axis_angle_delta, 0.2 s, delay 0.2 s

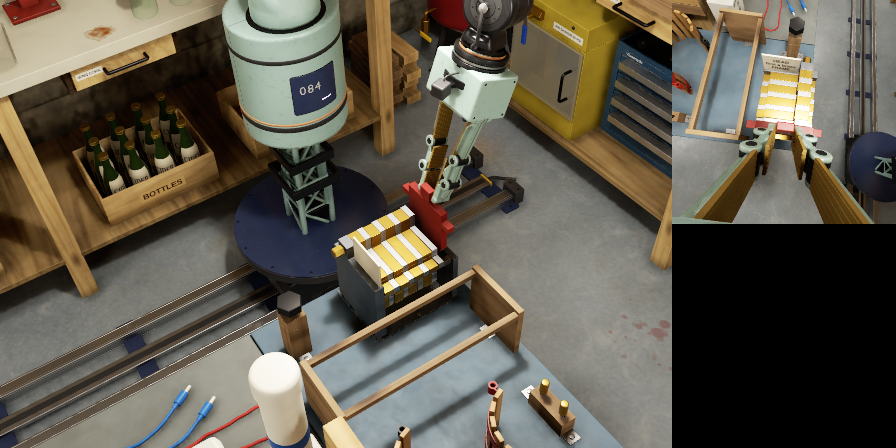R 776 -97 250, 0 -33 -94, -100 1 0, 27. Base. Camera 1597 -715 1227, -62 31 -72, 52 85 -8

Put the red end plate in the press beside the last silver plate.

position: -0.1 -0.4 -6.3; rotation: -0.96 -0.03 0.28 0.3; gripper: 1.8
base: 0.0 0.0 0.0
